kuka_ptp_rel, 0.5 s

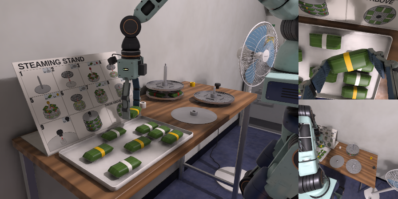R joints -31 47 6 89 -6 44 21, 487 316 91, 0 0 -100, 30 -95 0, 89. Torso joints 403. Base. Camera 11 917 379, 53 -79 -31, -83 -56 1

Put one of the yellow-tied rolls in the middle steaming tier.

PTP_REL {A1 15.63, A2 -3.88, A3 4.53, A4 4.50, A5 -3.89, A6 0.11, A7 -26.65}
GRIP(84.1)
